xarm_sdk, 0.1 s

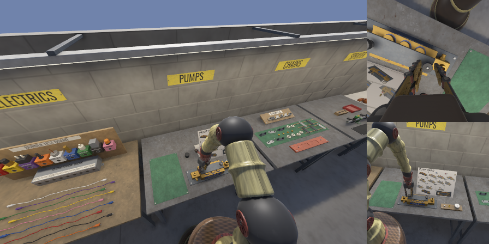R 520 77 105, -1 0 -100, -71 70 0, 37. Base. Camera 62 199 1058, 72 5 -69, 7 -100 0
arm.set_servo_cartesian([520.4, 77.3, 105.2, 179.9, -0.4, -134.5])
arm.set_gripper_position(236)
base.move(0.0, 0.0, 0.0)

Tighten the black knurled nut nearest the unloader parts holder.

arm.set_servo_cartesian([521.0, 76.3, 124.3, 179.9, -0.5, -134.0])
arm.set_gripper_position(256)
